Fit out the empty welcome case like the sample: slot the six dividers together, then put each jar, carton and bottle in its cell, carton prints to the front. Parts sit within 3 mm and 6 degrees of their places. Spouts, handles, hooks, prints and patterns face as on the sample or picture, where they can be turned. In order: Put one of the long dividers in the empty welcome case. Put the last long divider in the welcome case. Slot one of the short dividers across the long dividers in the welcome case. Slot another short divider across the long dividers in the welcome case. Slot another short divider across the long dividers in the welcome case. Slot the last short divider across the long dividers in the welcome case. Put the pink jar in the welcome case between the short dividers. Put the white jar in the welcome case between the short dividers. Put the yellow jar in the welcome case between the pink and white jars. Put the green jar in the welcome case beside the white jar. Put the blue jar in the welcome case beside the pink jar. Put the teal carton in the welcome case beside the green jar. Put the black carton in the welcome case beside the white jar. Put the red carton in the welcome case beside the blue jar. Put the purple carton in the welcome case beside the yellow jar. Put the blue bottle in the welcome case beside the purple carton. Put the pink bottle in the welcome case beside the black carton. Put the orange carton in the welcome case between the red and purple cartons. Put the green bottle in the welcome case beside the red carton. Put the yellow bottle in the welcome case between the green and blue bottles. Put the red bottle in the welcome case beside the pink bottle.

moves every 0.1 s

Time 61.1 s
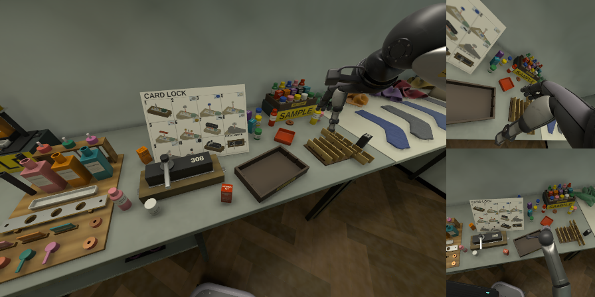C543 R570552336500600500518500598080t513490603i518589604m503590605r489590602e592530246 E510543

R499499500
hold
R500498503502500500500
R503496507506500500500
R506493513510499500500
R509489519515498499500
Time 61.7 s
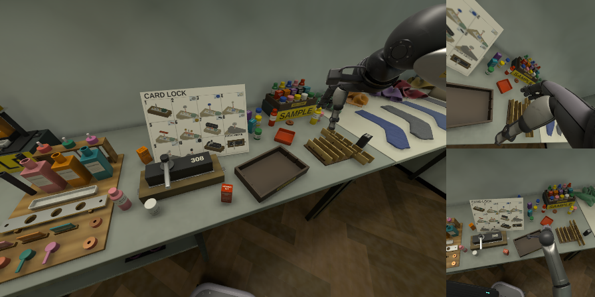C543 R571551338500600504518496598080t513490603i518589604m503590605r489590602e593530245 E510543

R513485524520497499500
R516480528524497498500e512513498
R519474530529496497500e514516497
R521468530533495496500e516518496
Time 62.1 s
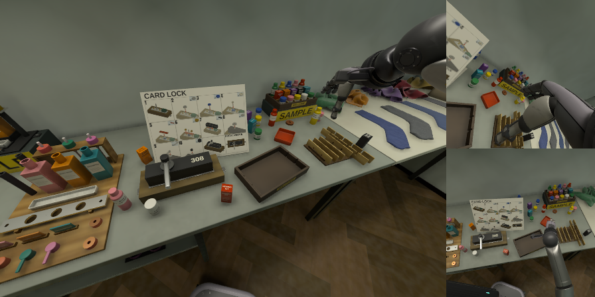C543 R576546347501596528514473595080t513490603i518589604m503590605r489590602e596533245 E510543

R523462529537493495500e517520494
R524457524539492493500e517522493
R524452518542490491500e518525492
R522450509543489488500
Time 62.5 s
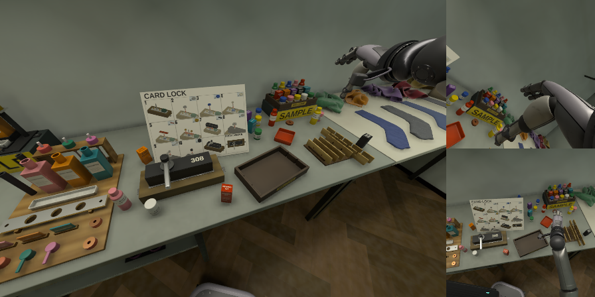C543 R583533357503577564504436577080t513490603i518589604m503590605r489590602e601540243 E510543

R520450500544487485500
R516452488544485482500
R511458478544483479500
R504463468542480477500e515530486
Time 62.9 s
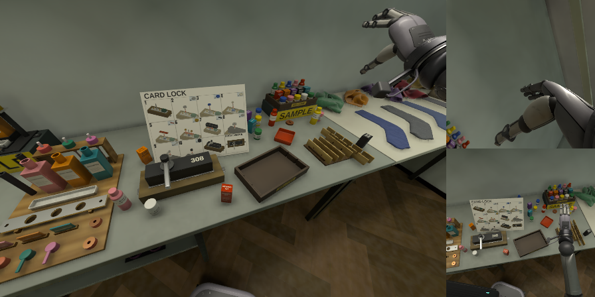C543 R589516356501539592482410539080t513490603i518589604m503590605r489590602e606548240 E510543

R497470461538477477500e512527488
R490480457530473476500e509522490
R484497455520470474500e507519493
R484518457509469471500e506517494
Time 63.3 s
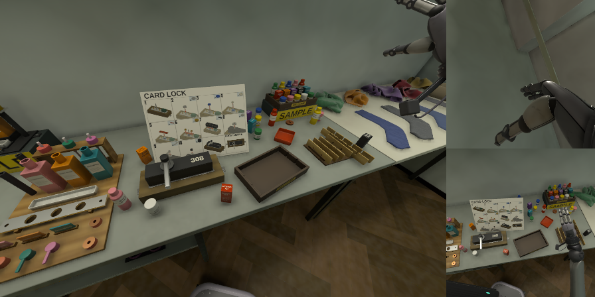C543 R587507344481505598454411496080t513490603i518589604m503590605r489590602e609556236 E510543

R489540459497471468500e505515494
R497558462486474466500e504514493
R509572464476479466500e504513493
R520580464467485467500e504512494
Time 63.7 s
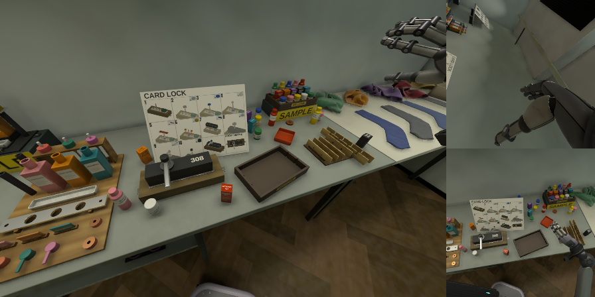C543 R584522331458523588430431484080t513490603i518589604m503590605r489590602e611561234 E510543

R532584464461491468500e503512493
R541584461457497470500e503511494
R548579459455502473500e502509493
R551571456454506477500e501508492
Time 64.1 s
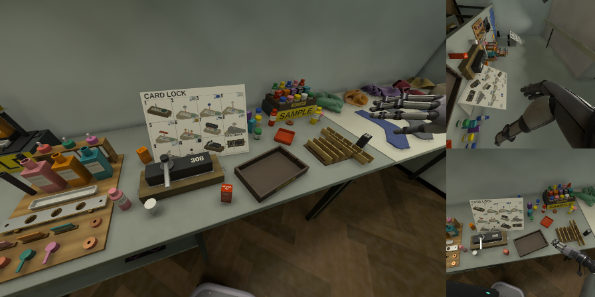C543 R596550319467568565411454503080t513490603i518589604m503590605r489590602e612565231 E510543

R550561454456509480500e501507493
R548551453458511483500e501507495
R543541455462513485500
R537531459467513488500
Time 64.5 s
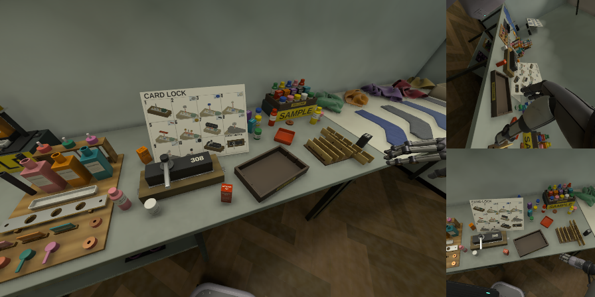C543 R612568304488595529406479529080t513490603i518589604m503590605r489590602e612567229 E510543

R529523464472512490500
R522516471478509493500
R515511479484507495500
R509506487
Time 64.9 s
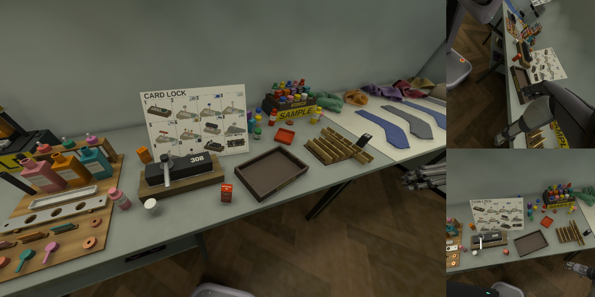C543 R621575293499600504409497542080t513490603i518589604m503590605r489590602e612568228 E510543

hold
hold
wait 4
R498499500
R497498500
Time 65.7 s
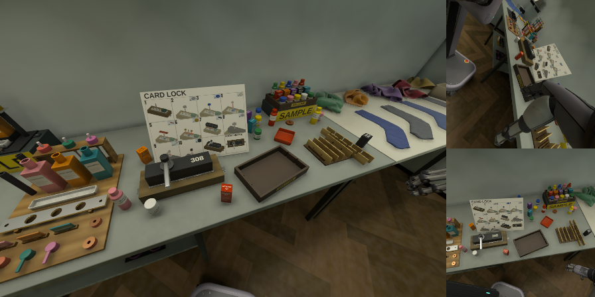C543 R622576291500600500410500544080t513490603i518589604m503590605r489590602e612568228 E510543

hold
hold
R499499500
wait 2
B500498501
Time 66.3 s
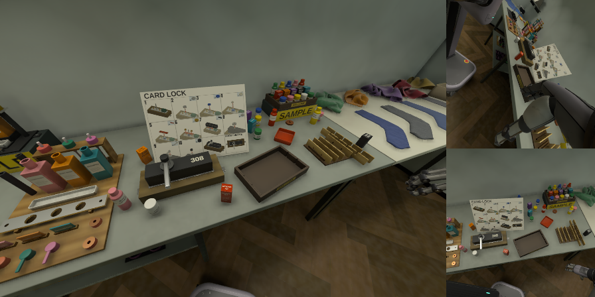C543 R622576291500600500410500544080t513490603i518589604m503590605r489590602e612568228 E510543

B501493506
B501485514
B502476522
B503467529
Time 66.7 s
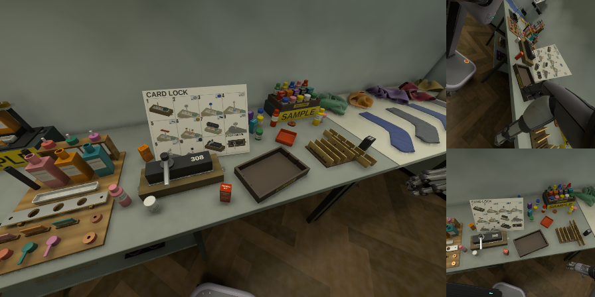C543 R622576291500600500410500544080t513490603i518589604m503590605r489590602e613568228 E510543

B505459536
B506453543
B507447548
B507442553
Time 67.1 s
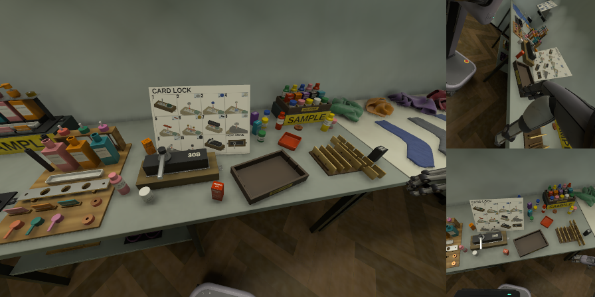C543 R622576291500600500410500544080t513490603i518589604m503590605r489590602e613568228 E510543

B508437557
B509433561
B510431563
B510430564
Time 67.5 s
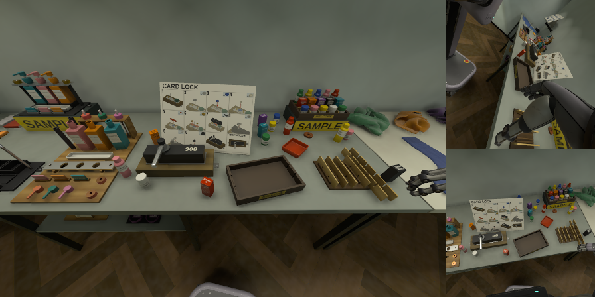C543 R622576291500600500410500544080t513490603i518589604m503590605r489590602e612568228 E510543

B510429564
B510430564
B509432562
B509435559
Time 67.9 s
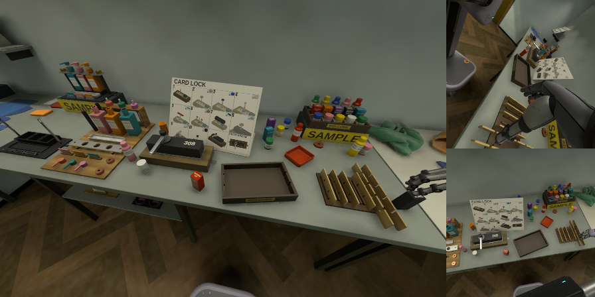C543 R622576291500600500410500544080t513490603i518589604m503590605r489590602e612568228 E510543

B508438556
B507443551
B506449546
B505456540
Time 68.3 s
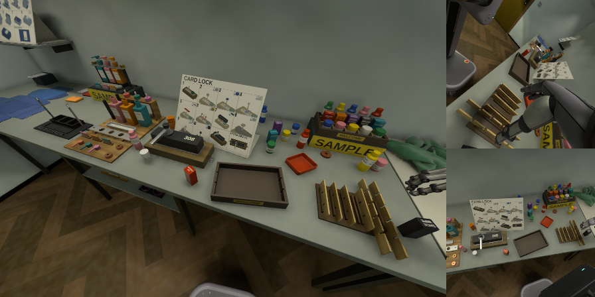C543 R622576291500600500410500544080t513490603i518589604m503590605r489590602e612568228 E510543

B504463534
B503471527
B502479519
B501488511
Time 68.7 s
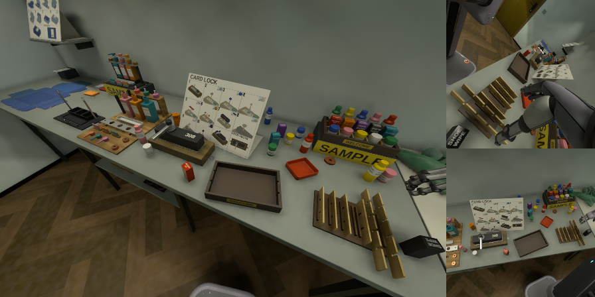C543 R621576291500600500410500544080t513490603i518589604m503590605r489590602e612568228 E510543

hold
hold
hold
hold
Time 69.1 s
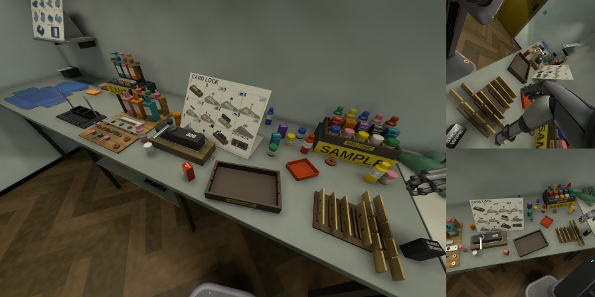C543 R622575291500600500410500544080t513490603i518589604m503590605r489590602e613568228 E510543

hold
hold
hold
hold
E488505
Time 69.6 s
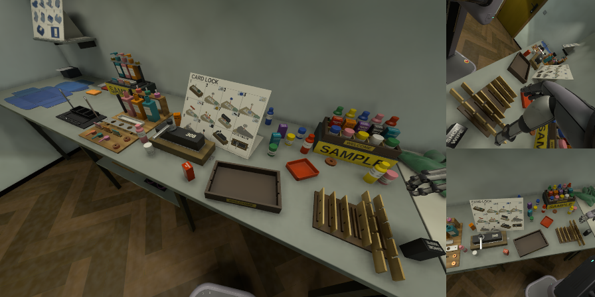C543 R622576291500600500410500544080t513490603i518589604m503590605r489590602e612568228 E510543

E463514
E434524
E417531
E422529
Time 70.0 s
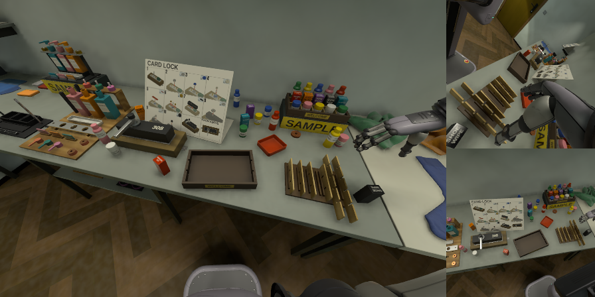C549 R602574321500600500402500519080t513490603i518589604m503590605r489590602e609566258 E495549

E447520
hold
hold
hold
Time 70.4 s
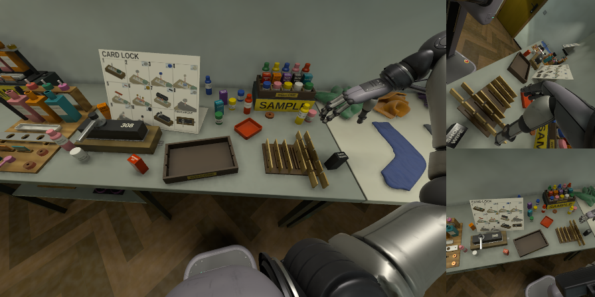C552 R589573334500600500400500505080t513490603i518589604m503590605r489590602e604565272 E487552

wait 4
Rr500499500
Ri501500500m501500500r500483501
Ri502500500r501456489
Rm502500500r502447464
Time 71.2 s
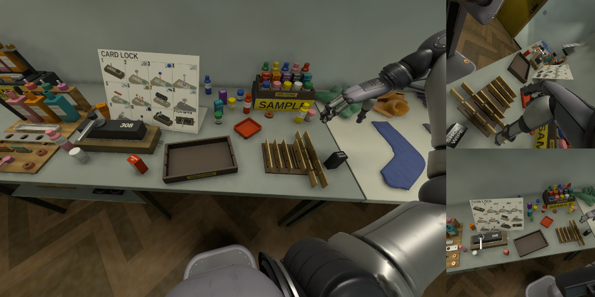C552 R589573334500600500400500505080t513490603i519589604m504590605r490557598e604565272 E487552

Rr502465456
Rr501488466
hold
Rr500500495
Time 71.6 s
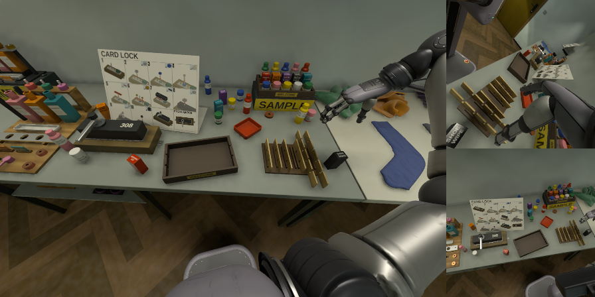C552 R589573334500600500400500505080t513489603i520589604m505590605r491534557e604565272 E487552

R499501500t500504501i500494501m500496500
R499508499500500501500t500512501i500485501m500488500
R500519499500500502500m500488500
R501533498500500504500t500512500i500489500m500488500
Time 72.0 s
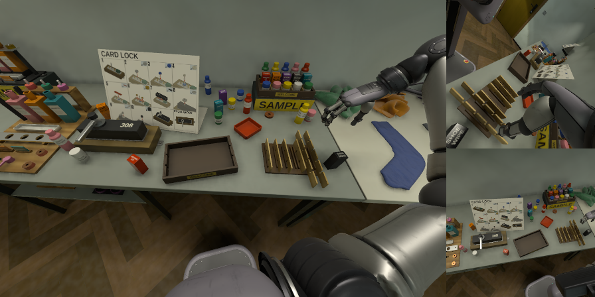C552 R589576334498600500400498505063t513500604i520575605m505578605r491534556e605566272 E487552

R501546498500500506500t500511500i500489500m500488500
R501555498501501507500t500513500i500488500m500488500
R501559498501501507500t500513500i500488500m500488500
R501554497500501506500t500511500i500488500m500488500
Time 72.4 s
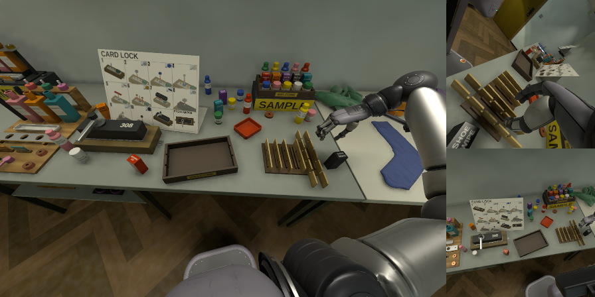C552 R589593334491600501401491506034t513515605i520561606m505564605r491534556e607571266 E487552

R500546498500500505500t500510500i500494500m500488500
R500533498t500508500i500495500m500495500
R500522499t500503500m500496500
R499512499t500500499m500499500
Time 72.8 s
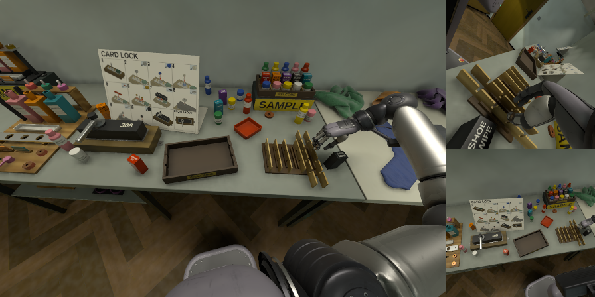C552 R589604333488599501401488506019t513523605i520554606m505555606r491534556e608574263 E487552

Rt500505499i500496499m500495499r500500499
R499502500t500502500i500499500m500499500r501500500
Rt500504499i500498499m500498499r500500499
Rt500500501i500501500m500501500r500500501
hold
R499500500
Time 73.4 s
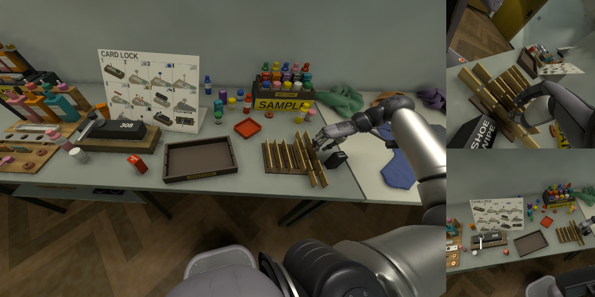C552 R589605333488599500401488506015t513525605i520553605m505553605r492534556e608575263 E487552

R499507500
R499515500r500500499
R500520500
R500521500
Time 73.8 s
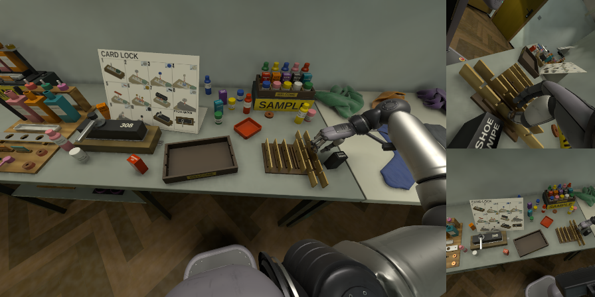C552 R589607333488599501401488506015t513525605i520553605m505553605r492534556e608575262 E487552

R499519500
R499516499
hold
hold
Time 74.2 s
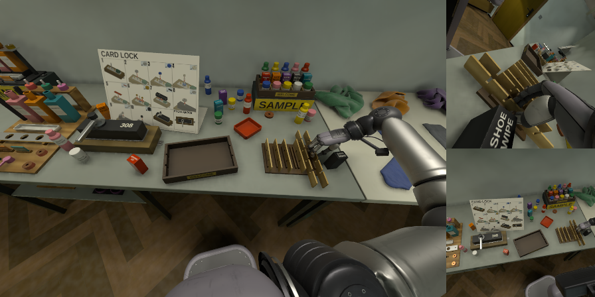C552 R589614333488599500401488506015t513525605i520553605m505553605r492534555e608575262 E487552

R499501500
hold
hold
Rt500506499i500497500m500496500
Rt500507499i500496500
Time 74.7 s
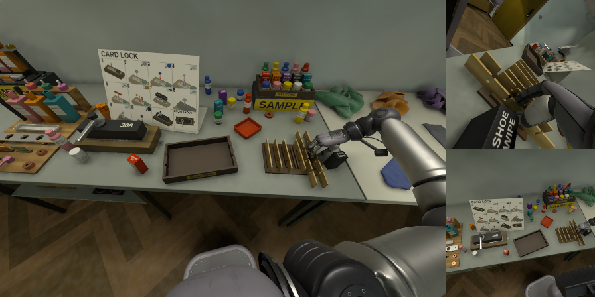C552 R589614333488599501401488506014t513526605i520553605m505553605r492534555e608575262 E487552

Rt500506500i500496500m500495500
Rt500504500i500495500m500495500
Rt500504500i500495500m500495500
Rt500505500i500495500m500495500
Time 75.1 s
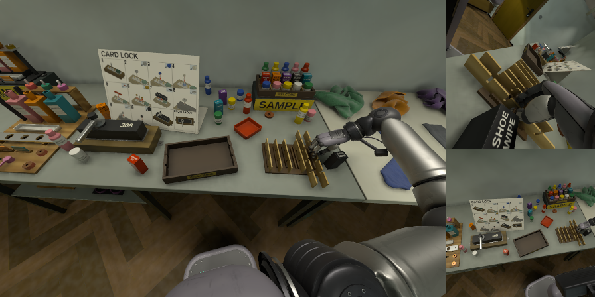C552 R589614333488599501401488506002t513532605i520547605m505547605r492534555e608575262 E487552

Rt500500499i500496500m500500499
Rt501511496i499495498m499495497
Rt502522489i498491495m499490494r500500498
Rt504529485i497487493m499487493
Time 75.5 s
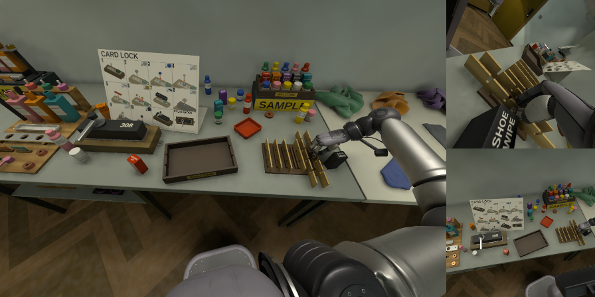C552 R589614333488599501401488506000t513533604i520545606m505546605r492534555e608575262 E487552

Rr500500497
hold
Rr500500498
Rr500500498
hold
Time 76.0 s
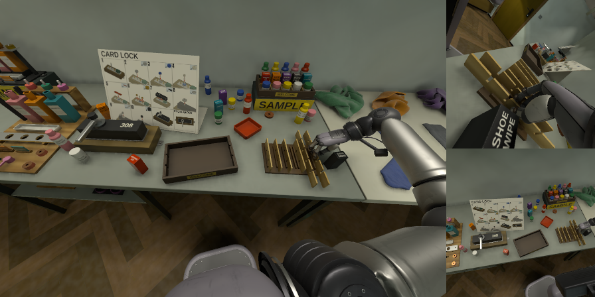C552 R589614333488599501401488506000t513534604i523544605m502545604r492534551e608575262 E487552

Ri494487494r500500498
hold
Rm502487493r500498499
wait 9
R499491499
R499482499
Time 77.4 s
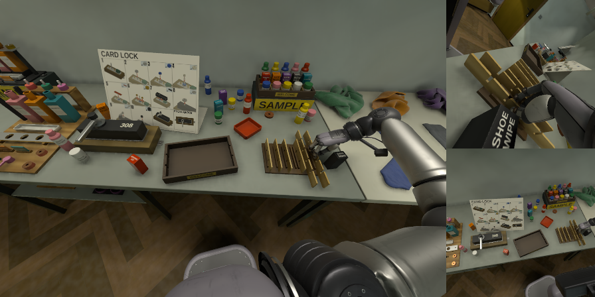C552 R589614333488599500401488506000t513534604i523544605m503545605r492532549e608575262 E487552

R499470500
R496462500500501500500
R484456501500505499500
R468454501500511499500
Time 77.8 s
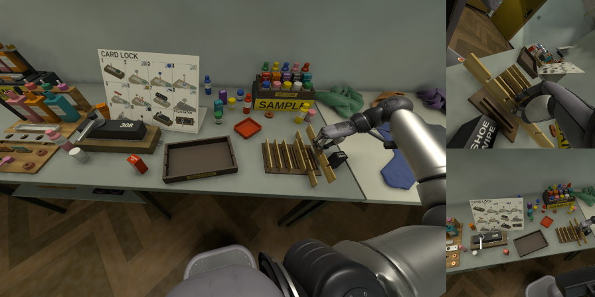C552 R588604334488599501401488507000t513534604i523544605m503545605r492532549e608575263 E487552

R450464501500517498500
R437478501500522499500
R429490502500525499500
R425496503500526499500
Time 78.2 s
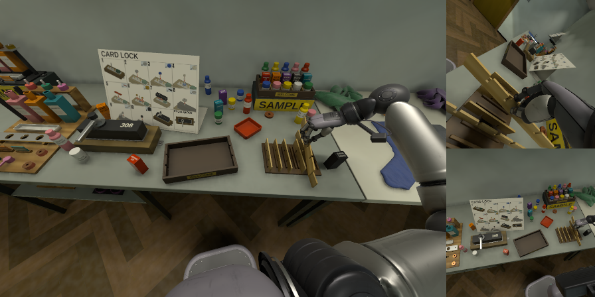C552 R571595334491600503404490527000t513534604i523544605m503545605r492532549e609575260 E487552

R424499503500527499500
R423500502500526500500
R423501502500526500500
R423501502500526500500
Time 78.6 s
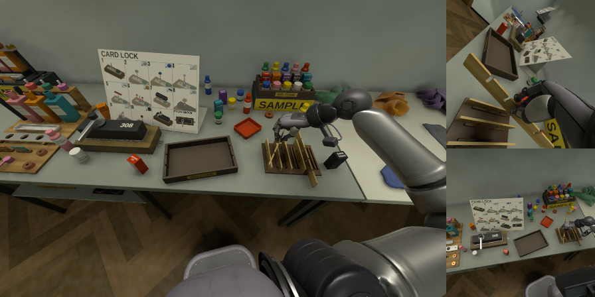C552 R548595336494600504416492553000t513534604i523544605m503545605r492532549e608574263 E487552

R423501503499527500500
R422500503499527500500
R423500503499527500500e470470555
R423500503500527500500e460468560
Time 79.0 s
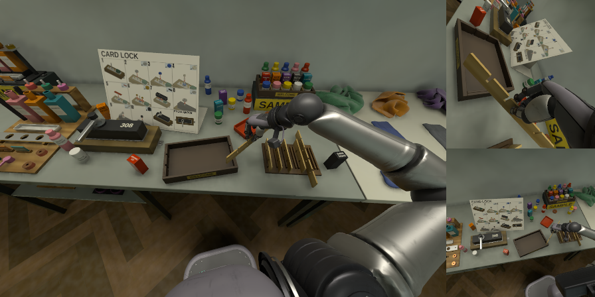C552 R525595337497600504434495575000t513534604i523544605m503545605r492532549e603566276 E487552

R423500503500527500500e449467562
R423500503500527501500e438467561
R423500503499527501500
R424502502499526501500
